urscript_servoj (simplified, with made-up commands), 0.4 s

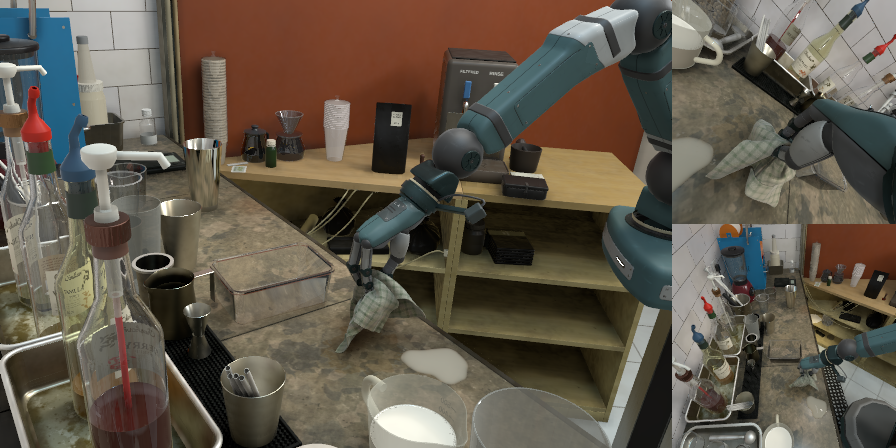R joints -32 32 98 10 1, 562 351 990, 6 4 -100, 85 53 7, 0, tips 18 40 123, 21 56 126, 4 53 125. Torso joints 622. Camera 501 1145 1445, 14 -90 -41, -98 -18 5
servoj([-0.5656, 0.5535, 1.7165, 0.1717, 0.0114])
rq_move(255)
set_thumb([0.018, 0.040, 0.123])
set_index([0.021, 0.056, 0.126])
set_middle([0.004, 0.053, 0.125])
set_torso([0.622])

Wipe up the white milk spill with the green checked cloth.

servoj([-0.6405, 0.3661, 1.7967, 0.2837, 0.0088])
set_thumb([0.021, 0.076, 0.102])
set_index([0.018, 0.025, 0.110])
set_middle([0.005, 0.041, 0.118])
